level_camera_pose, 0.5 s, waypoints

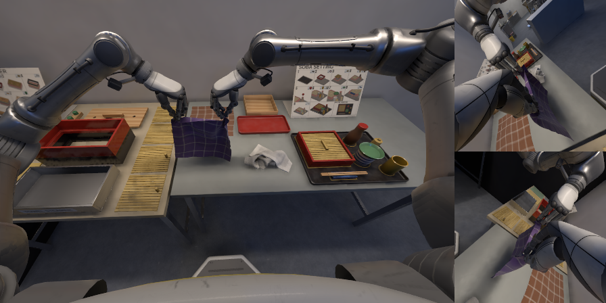R -7 347 463, 0 100 5, -100 1 -4, 0, tips 18 48 132, 24 63 135, 6 62 135, -11 56 131. L -175 348 452, -1 100 5, -100 0 -5, 0, tips 17 -44 135, 24 -53 135, 6 -52 136, -11 -51 132. Base. Head -3 50. Camera 1452, 0 77 64, 100 0 0
R498587366500600505400501496000t500500500i500500500m500500500r500500500 L456587363499600505400500495000t500500500i500500500m500500500r500500500 B500500500 E500500

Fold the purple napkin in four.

R499595373500600505400500496001t502519491i498484494m500491496r500501500 L457598365500600505400500495000t502476490i498512496m500507496r500499500 B500501500
